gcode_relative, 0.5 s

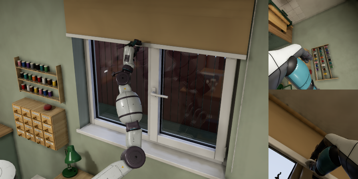R 641 -777 1965, 68 -70 22, -15 15 98, 0, tips 22 51 152, 29 68 153, 6 69 153. L 745 323 1648, 37 -92 12, -90 -32 31, 119, tips 21 14 152, 30 -130 154, 6 -130 154. Camera -1012 -367 2363, 90 -21 -37, -23 -97 -1

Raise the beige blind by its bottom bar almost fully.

T1 G91 G1 X-0.1 Y-0.1 Z101.9 A-0.5 B-0.4 C0.0 S0.0
T1 M100 (thumb) -0.6 -1.3 0.6
T1 M100 (index) 0.0 1.2 0.7
T2 G91 G1 X0.1 Y-0.3 Z0.0
